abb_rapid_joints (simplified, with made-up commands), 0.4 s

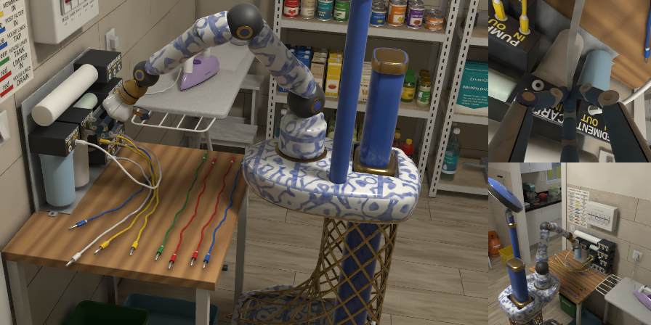R joints -45 36 -38 103 42 14 -109, 657 132 223, 62 0 -79, -1 100 0, 0, tips 0 -8 144, 8 3 144, -2 1 140. Torso joints 582. Base. Camera -39 1747 1075, 14 -87 -48, -98 -18 4
MoveAbsJ [-45.2,35.7,-38.1,102.8,42.4,13.7,-109.3], v10, fine, tool0;
g_MoveTo 0.0;
Set_thumb [0.0,-8.4,143.9];
Set_index [8.0,2.7,143.7];
Set_middle [-1.9,1.2,140.4];
Set_torso [582.5];
Set_base [0.0,0.0,0.0];

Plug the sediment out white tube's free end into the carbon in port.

MoveAbsJ [-45.4,35.2,-38.0,103.4,42.2,13.2,-109.4], v10, fine, tool0;
g_MoveTo 22.4;
Set_thumb [0.0,-20.4,147.1];
Set_index [17.9,10.3,147.0];
Set_middle [-17.6,9.5,146.6];
Set_base [0.2,0.0,0.0];
